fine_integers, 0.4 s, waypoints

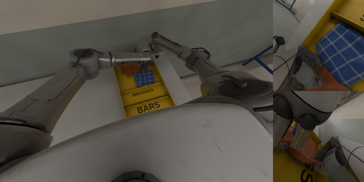R 712 -208 836, 28 36 -89, 1 93 38, 0, tips 17 42 133, 26 59 135, 6 58 134, -11 47 60. L 597 -221 840, 28 41 -87, 1 90 43, 29, tips 15 -28 134, 25 -73 135, 7 -73 135, -11 -44 71. Base. Camera 116 -22 1461, 41 -13 -90, -31 -95 0
71208,-20799,83587,859,28088,5490,0,1728,4239,13331,2577,5905,13518,609,5803,13411,-1071,4715,5996,59714,-22096,84026,989,27995,6285,2872,1489,-2793,13361,2543,-7285,13508,676,-7284,13499,-1086,-4357,7105,0,0,0

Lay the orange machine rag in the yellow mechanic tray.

71207,-20817,83600,893,28099,5386,0,1829,5641,12823,2400,5225,13279,582,5193,13116,-1068,4621,6081,59589,-22476,84226,966,28014,6091,2853,1491,-2911,13366,2555,-7289,13507,678,-7323,13528,-1076,-4342,7049,66,32,0
